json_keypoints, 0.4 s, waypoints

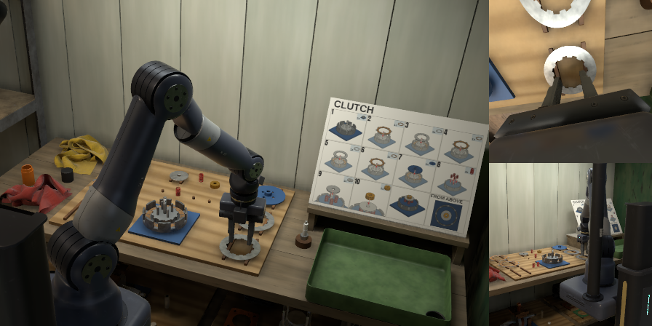R 425 -228 51, 1 0 -100, 12 -99 0, 37. Base. Camera -720 -532 938, 84 23 -49, 29 -95 6
{"arm": {"points": [424.5, -227.1, 170.8, 422.0, -199.5, 50.7, 428.8, -255.6, 50.9]}, "base": [0.0, 0.0, 0.000]}

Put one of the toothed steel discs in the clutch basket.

{"arm": {"points": [425.6, -226.0, 151.9, 423.0, -198.2, 31.8, 430.0, -254.3, 32.0]}, "base": [-0.1, 0.0, 0.000]}
